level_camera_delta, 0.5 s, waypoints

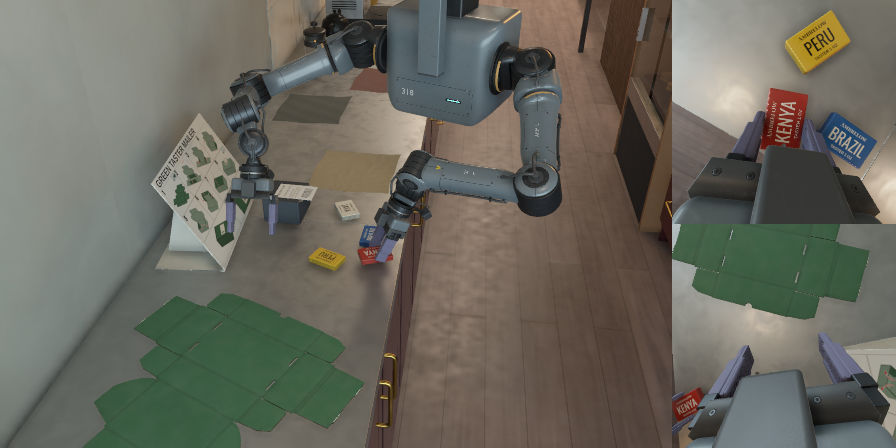R -244 901 1362, -7 87 -49, -99 0 15, 94. L 70 1028 1431, -42 90 -9, -20 0 98, 54. Base. Camera 1063, -2 55 84, 100 4 0

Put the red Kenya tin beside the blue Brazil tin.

R500500500 L500513499499500501515 B500500500
